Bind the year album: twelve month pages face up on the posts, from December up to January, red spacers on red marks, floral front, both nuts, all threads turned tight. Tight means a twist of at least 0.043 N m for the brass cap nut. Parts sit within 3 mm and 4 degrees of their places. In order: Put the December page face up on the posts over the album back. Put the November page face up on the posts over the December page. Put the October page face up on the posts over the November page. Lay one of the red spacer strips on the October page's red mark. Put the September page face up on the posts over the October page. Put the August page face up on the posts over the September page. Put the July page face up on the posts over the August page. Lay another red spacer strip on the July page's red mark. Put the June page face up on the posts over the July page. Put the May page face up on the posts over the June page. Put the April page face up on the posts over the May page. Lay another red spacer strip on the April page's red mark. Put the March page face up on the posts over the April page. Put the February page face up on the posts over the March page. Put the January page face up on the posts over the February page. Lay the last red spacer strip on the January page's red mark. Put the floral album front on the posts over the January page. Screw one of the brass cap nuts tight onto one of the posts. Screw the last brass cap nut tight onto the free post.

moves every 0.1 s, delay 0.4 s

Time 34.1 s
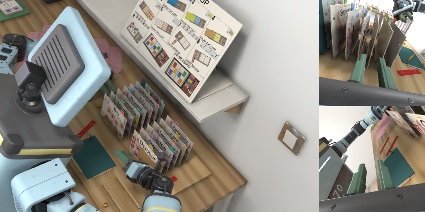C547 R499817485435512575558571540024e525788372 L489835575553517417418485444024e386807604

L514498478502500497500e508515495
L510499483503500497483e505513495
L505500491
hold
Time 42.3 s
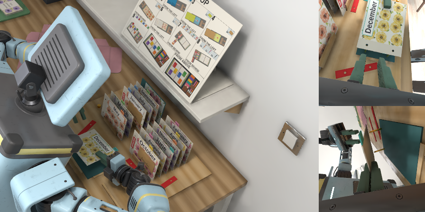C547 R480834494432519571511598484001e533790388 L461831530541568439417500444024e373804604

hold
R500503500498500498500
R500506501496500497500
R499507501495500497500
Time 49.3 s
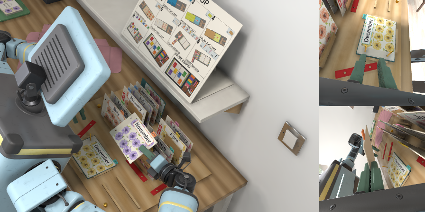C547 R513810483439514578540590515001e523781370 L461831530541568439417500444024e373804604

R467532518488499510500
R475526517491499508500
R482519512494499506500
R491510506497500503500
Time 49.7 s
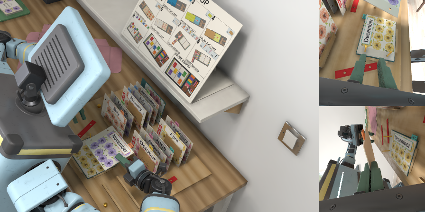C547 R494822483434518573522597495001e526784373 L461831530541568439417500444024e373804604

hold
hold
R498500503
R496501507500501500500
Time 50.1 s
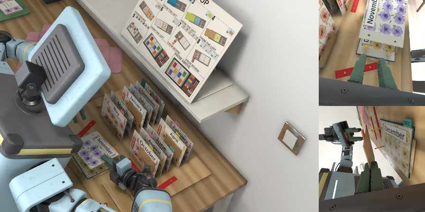C547 R484832489431519570511598484001e531787383 L461831530541568439417500444024e373804604

R495501508500502500500
R495501507
R496503505
R499506502
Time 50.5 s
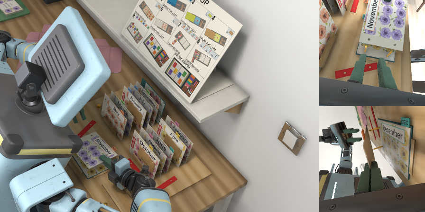C547 R483832490431519570511598484001e532788384 L461831530541568439417500444024e373804604

R500507500
R500507499
hold
hold
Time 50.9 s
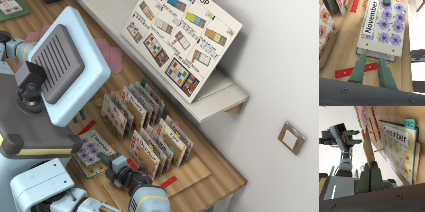C547 R481833493432520571511598483001e532789386 L461831530541568439417500444024e373804604

hold
R500503501498500498500
R500505502496500497500
R499506502495500496500
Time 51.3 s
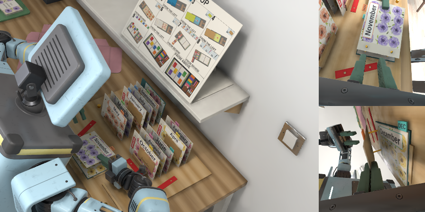C547 R482835493432519571511598483001e532791386 L461831530541568439417500444024e373804604

R499506501495500497540
R499504500497500498540
R501503498499500499540
R506501492500500500540
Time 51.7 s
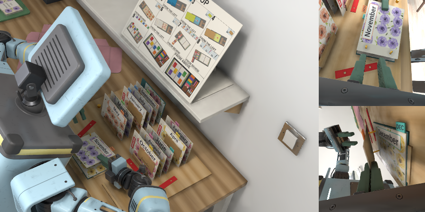C547 R482837493433524570514597480001e533788388 L461831530541568439417500444024e373804604

R512499484500500500527
R515497479501500499500
R517496476503500497460e485501469
R521492474509498492460e480504462
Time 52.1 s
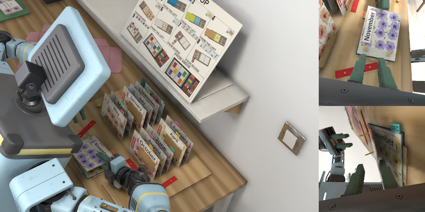C547 R482839493434528569516596476046e533787388 L461831530541568439417500444024e373804604

R525489471515496485460e476502459
R529486470518496481500e474500462
R531486471520495480500
R534488476521495479500
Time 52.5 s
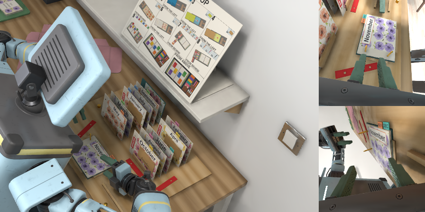C547 R488837483435528570519596480057e526787374 L461831530541567439417500444024e373804604

R538492482521495479500
R542496489521495479500
R544499495521495479500
R543502501521495479500
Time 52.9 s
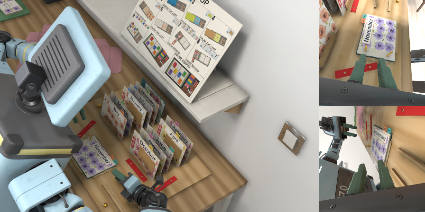C547 R501831470438527574547588507024e516787360 L461831530541567439417500444024e373804604

R542506507521495479500
R539509515521496480500e521502527
R534511521520496481500e523505533
R526510521516497484500e517506527
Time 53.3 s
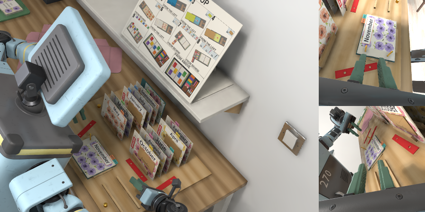C547 R519830465441524577570562535024e517788362 L461831530541568439417500444024e373804604

R517508516511498488500
R509504508506499493500
hold
hold
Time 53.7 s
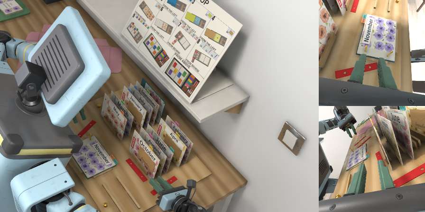C547 R535834472442518580581526553024e526790374 L461831530541568439417500444024e373804604

hold
R494500506
R489500514500500500493
R484500520501500499500
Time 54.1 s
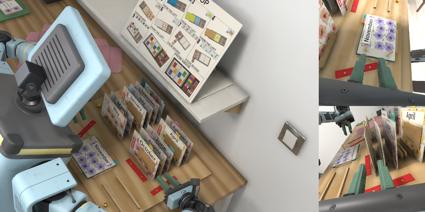C547 R538836475443517580582515555024e528791377 L461831530541568439417500444024e373804604

R482500522502500498500
R484500519502500497500
R487500514502500497483
R493500507e502496503
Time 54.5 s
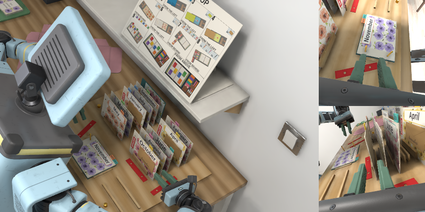C547 R534836480443517580582514555017e529791379 L461831530541568439417500444024e373804604

R498500502e501496501
hold
R500498500
R501489500
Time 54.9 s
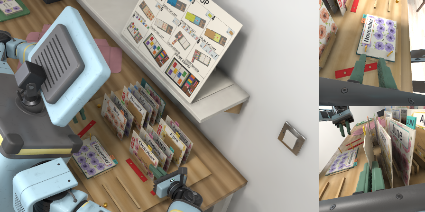C547 R529836486443517581582510556003e530792381 L461831530541568439417500444024e373804604

R501478501
R504469503499500501500
R505464504497500504500
R499466500492501510500
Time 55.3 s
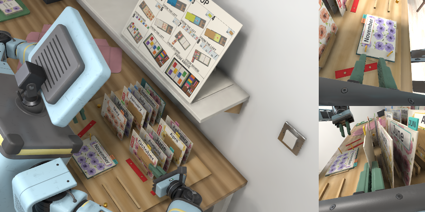C547 R529834486443517581582510556003e530791380 L461831530541568439417500444024e373804604

R489473494487502516500
R478485490482503520500e493487487
R469496490480503522500e492490486
R464504491479503523500e493495488
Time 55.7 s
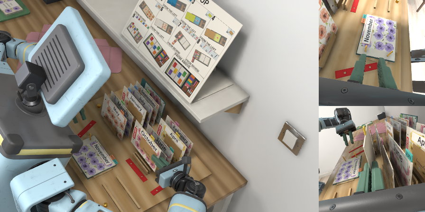C547 R530820487443518580582519554003e529786378 L461831530541568439417500444024e373804604

R463508491479503523500e494498490
R462508492479503523500
R462508493479503523500
R462511496479502523500
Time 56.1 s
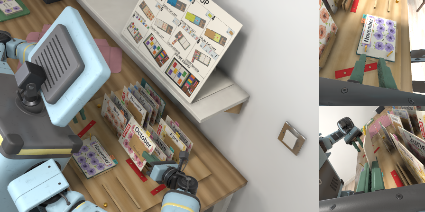C547 R518817483440521577571558540003e525782373 L461831530541568439417500444024e373804604

R463515501479502523500
R463521510479503523500
R465524516481503521500
R472522516485502517500
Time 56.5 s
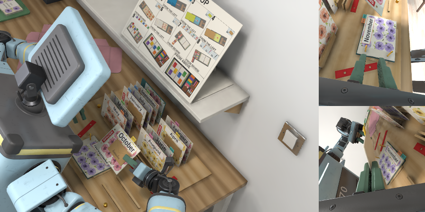C547 R501820481436522573546587515003e524782370 L461831530541568439417500444024e373804604

R481516513489502512500
R491509507494501506500
R497503502
hold
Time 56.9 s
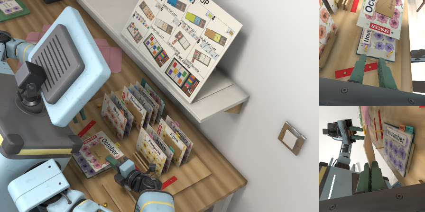C547 R487830487431520570517598488003e530784380 L461831530541568439417500444024e373804604

R500500500500500500500
R500499501 L500500501501501500514
R497498504500501500500 L497502503504505500500
R494497507 L494504506508511501500
R492498509 L492507511513517501500
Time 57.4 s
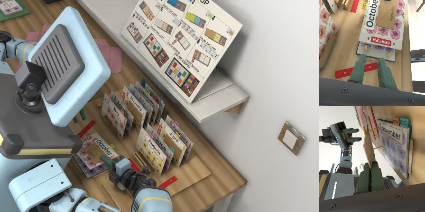C547 R484832489431520570511598483003e531785383 L461831530541568439417500444024e373804604

R493501509 L490508515518521501500
R496504506 L488508515519524501500
R499506502 L489508516519524501500e518493503
R500507500 L489509517520524501500
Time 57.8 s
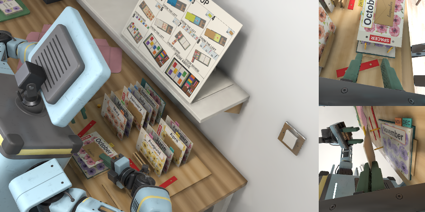C547 R483831491432520570511598483003e532785386 L459832532534573441411504454038e376804604

R500507500 L489508518520524502500
L489507518519524502500
L490507518519524501500
L490507518520523501500
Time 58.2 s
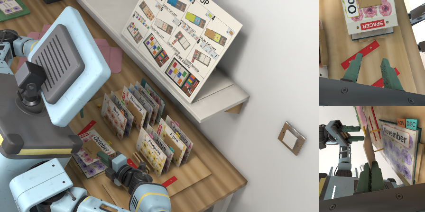C547 R481833493432520570511598483003e533787388 L455836539516588455401513490038e383801605

L491506517519522501500
L493504514515518501500
L495503510510513501500
L498502505506507501500
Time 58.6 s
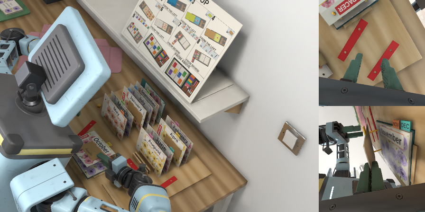C547 R481834493432520570511598483003e533788388 L450839547503598479405509529038e389800605

hold
L500500500
hold
R500501500 L500501500
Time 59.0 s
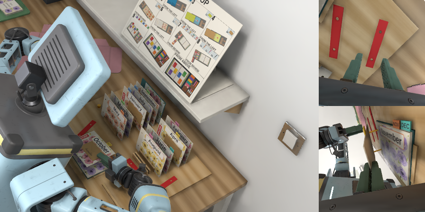C547 R481834493432520570511598483003e533788388 L448841553500600498415501552038e392800605

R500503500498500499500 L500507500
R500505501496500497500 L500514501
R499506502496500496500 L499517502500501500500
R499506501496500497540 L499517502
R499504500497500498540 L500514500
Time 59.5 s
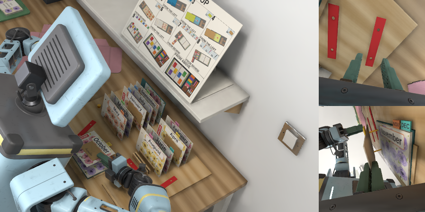C547 R481835493432520570511598483003e533788388 L448841553500600500415500552038e392800605

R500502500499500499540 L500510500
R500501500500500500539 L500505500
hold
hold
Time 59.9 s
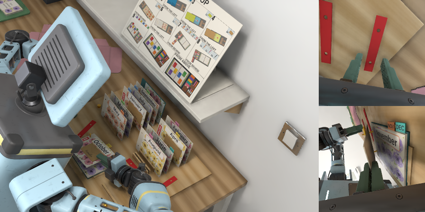C547 R481837494433527569515596477014e534785391 L448848553500600499415500553038e390803604

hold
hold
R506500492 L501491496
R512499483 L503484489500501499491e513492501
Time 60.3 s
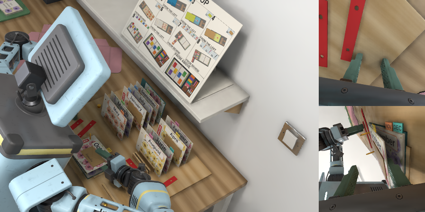C547 R481838494433528569516596476061e534785391 L448850553500600499415500553038e390804604

R516496479502500498500e488502471 L506487471500503499500
R518492480506499496464e486505469 L508495456500505500500
R517486488513498491500 L509503456500505500500
R515479497520496486500 L507507465499504500500
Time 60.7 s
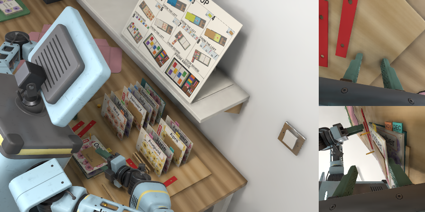C547 R483837491433528569516596476061e533784387 L448848552500600499415500553038e393802605

R512475501524495484500 L503511480
R513474502525496483500 L501512494
R513474501525496483500 L500508500500500500500
R512475501523496484500
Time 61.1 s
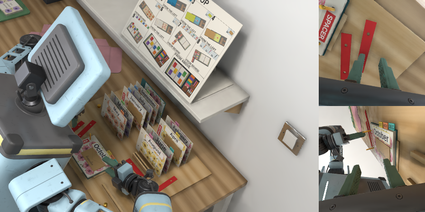C547 R489833485434525571526596490032e527786376 L451847536500600500419501559029e411806600

R509480501519497488500 L500500500
R507486501514498491500
R504493500508499495500
R501498500
